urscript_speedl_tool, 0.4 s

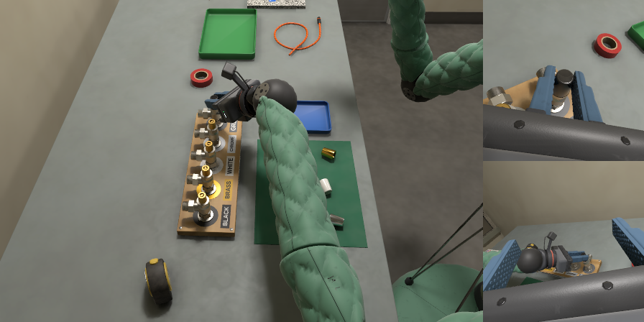R 156 378 868, -88 7 -47, -46 14 88, 110. L -80 655 725, -64 50 59, 67 0 74, 21. Camera 753, -2 77 63, 100 2 0

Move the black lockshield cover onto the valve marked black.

speedl(in_tool([0.000, -0.001, -0.001, 0.00, 0.00, 0.00]), a=5) # right
rq_move(0) # right
speedl(in_tool([0.056, 0.001, -0.035, 0.00, -0.01, 0.00]), a=5) # left
rq_move(255) # left
